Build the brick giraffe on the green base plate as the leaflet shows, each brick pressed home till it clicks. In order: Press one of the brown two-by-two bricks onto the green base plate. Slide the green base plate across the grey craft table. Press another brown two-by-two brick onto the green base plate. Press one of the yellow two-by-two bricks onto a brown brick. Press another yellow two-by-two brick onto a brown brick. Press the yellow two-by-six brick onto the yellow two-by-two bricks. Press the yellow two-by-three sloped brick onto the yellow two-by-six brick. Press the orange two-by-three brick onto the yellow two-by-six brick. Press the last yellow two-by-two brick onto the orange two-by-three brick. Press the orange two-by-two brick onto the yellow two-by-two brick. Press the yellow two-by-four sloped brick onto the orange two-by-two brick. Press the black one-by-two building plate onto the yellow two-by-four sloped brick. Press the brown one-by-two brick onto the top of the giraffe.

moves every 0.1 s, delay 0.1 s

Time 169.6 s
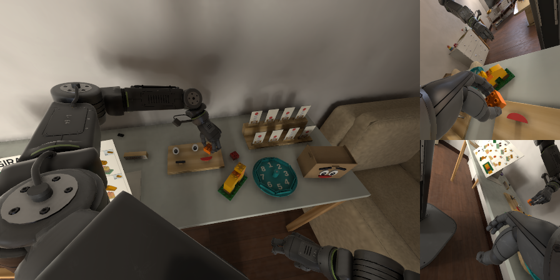C551 R551639260499600500419499558046t513509604i520568605m505569605r491534555l482532550e621556211 L498628347499600500422499563026t514482604i520443606m505443605r491464547l482465543e419563330 E531550

hold
Lt501475492
hold
hold
hold
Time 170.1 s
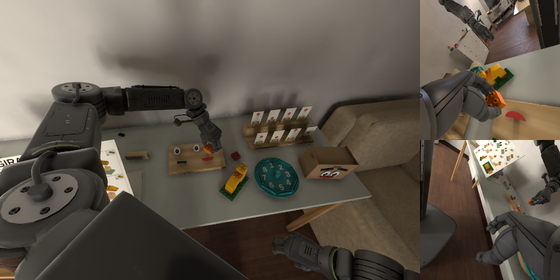C551 R552639260499600500419500558046t513509604i520568605m505569605r491534555l482532550e623556210 L499628347500600500422500563026t513482604i520443606m505443605r491464547l482465543e422563329 E531550

hold
hold
hold
hold
L509497493
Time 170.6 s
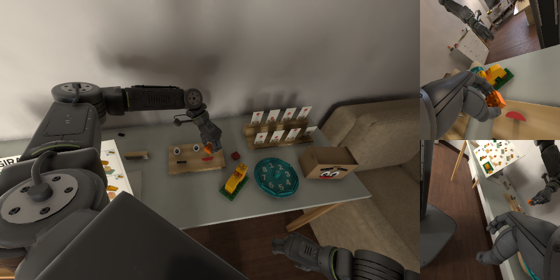C551 R553639260500600500419500558046t513509604i520568605m505569605r491534555l482532550e623556210 L499628347500600500422500563026t513482604i520443606m505443605r491464547l482465543e422563329 E531550

L520495487
L533492479
L543490474
L548489470e532500513
L550489469e535499513
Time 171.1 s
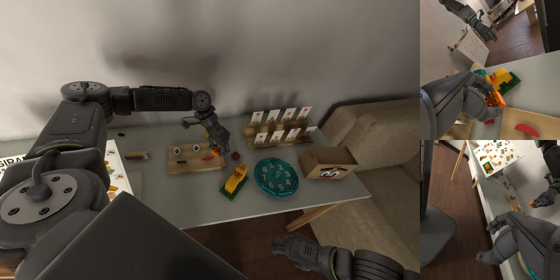C551 R553639260500600500419500558046t513509604i520568605m505569605r491534555l482532550e623556210 L509626341500600500422500563026t513482604i520443606m505443605r491464547l482465543e427563331 E531550

L549492469501501499500e537499512
L545497472
L532507479
L518514488
L506514495
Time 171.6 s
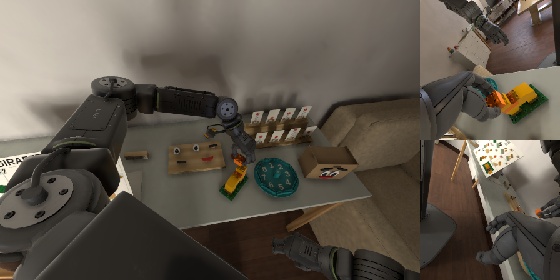C551 R552639260499600500419500558046t513509604i520568605m505569605r491534555l482532550e623556210 L528624330500600501423499564026t513482604i520443606m505443605r491464547l482465543e441563336 E531550

hold
hold
Lt503476492i498513496
hold
hold
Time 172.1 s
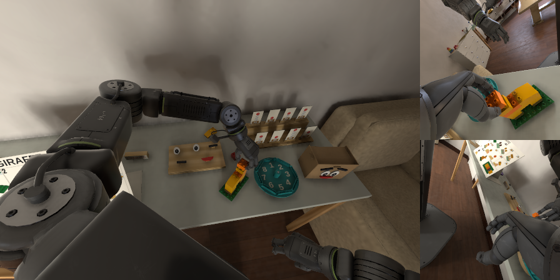C551 R552639260499600500419500558046t513509604i520568605m505569605r491534555l482532550e623556210 L530628329500600501423500564026t513482604i520443606m505443605r491464547l482465543e443565336 E531550

hold
Ll501501502
hold
Ll501501502
Lt503476493l501502501
Ll501502501
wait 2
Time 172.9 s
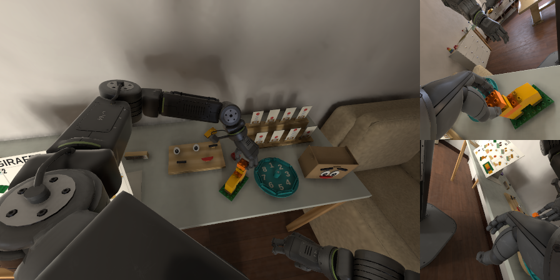C551 R552639260499600500419500558046t513509604i520568605m505569605r491534555l482532550e623556210 L530628329500600501423500564026t514482604i520443606m505443605r491464548l483468545e443565336 E531550

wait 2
L500502499499501500500
L500505500499502500500
hold
L499503500
L499501499
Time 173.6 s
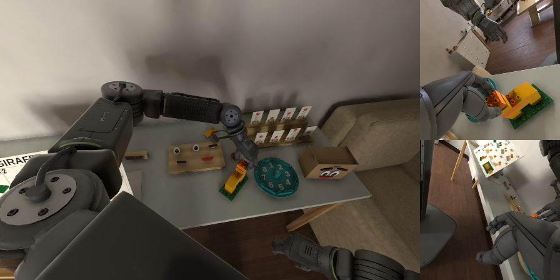C551 R552639260499600500419500558046t513509604i520568605m505569605r491534555l482532550e623556210 L530629329500600500424500565026t514482604i520443606m505443605r491464548l483468545e443566336 E531550

L499502499
L500502499
L500502499
hold
hold
L500503499
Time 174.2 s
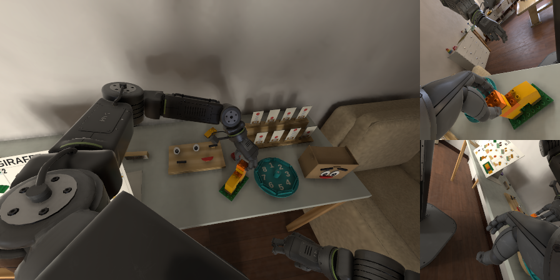C551 R552639260499600500419500558046t513509604i520568605m505569605r491534555l482532550e623556210 L530630329500600500424500565026t514482604i520443606m505443605r491464548l483468545e444567336 E531550

L500504499
L499506499
L499507499
L499508500
L500509500
hold
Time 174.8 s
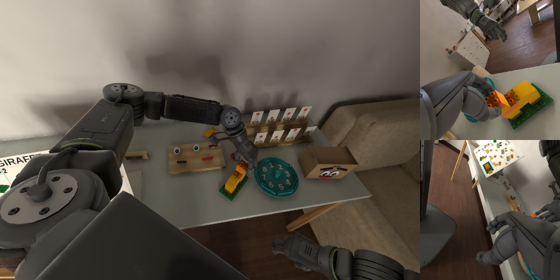C551 R553639260499600500419500558046t513509604i520568605m505569605r491534555l482532550e623556211 L530631329501600500424500565026t514482604i520443605m505444605r491464548l483468545e444568336 E531550

hold
hold
L499503500t502481496i499509498m500508498l500500501
L499500499t500494499i500503499m500503499l500500501
L499499499t500501500i500499500m500499500l501500500
Lt500501500i500499500m500499500l500500499
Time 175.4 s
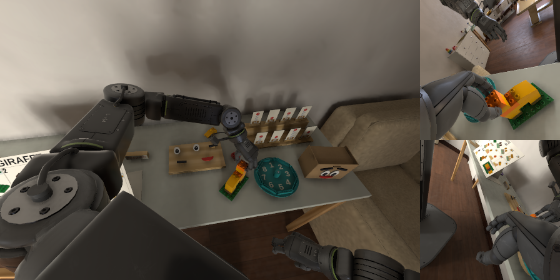C551 R553639260499600500419500558046t513509604i520568605m505569605r491534555l482532550e623556211 L530631329500600500424500565027t514483605i521443605m506444605r491464547l482468545e444568336 E531550

Lt500501500i500498500m500498500
Lt500502500i500498500m500498500
Lt500505500i500493500m500494500r500501501l501500501
Lt499507500i499490500m500491500r500500503
Lt499504500r500502505l500499503
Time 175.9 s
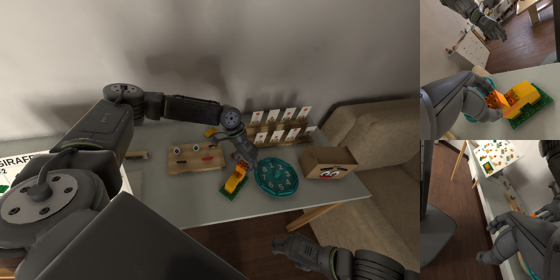C551 R552639260499600500419500558046t513509604i520568605m505569605r491534555l482532550e623556210 L530631329500600500424500565037t514487605i521438605m506438605r491464548l482468545e444568336 E531550

Lm500495501r500501503l500500503
Lr501502504
Lm500499500
L499492500t500504500i500496500m500496500r500501503l501500501
L499479500
L498467502500496500500m500496500l500499501e493482502
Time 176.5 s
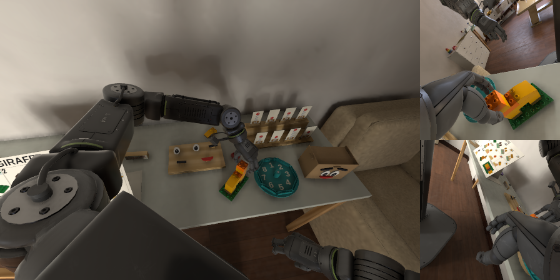C551 R552639260499600500419500558046t513509604i520568605m505569605r491534555l482532550e623556210 L530631329500600500424500565048t513491605i520431605m506431605r492467554l482468548e444567336 E531550

L496461507500490500500e490477502
L494468512500484500500e485479500
L493483515500480500500l500500501e485489498
L492497517500477500500l500500501
L492505518500476500500
